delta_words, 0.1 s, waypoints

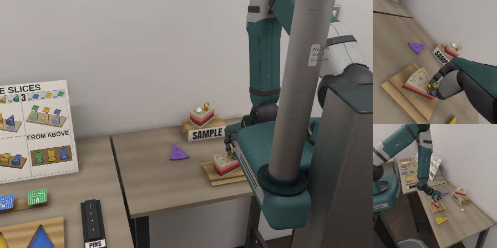R 163 713 1011, 0 100 0, -42 0 91, 2, tips 12 34 124, 18 58 125, 6 44 73. Base. Camera 785, 1 51 86, 100 -2 0

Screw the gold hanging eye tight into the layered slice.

R right 0 tipaway 0 close 2t505498500i498502500m500500499 B500500500
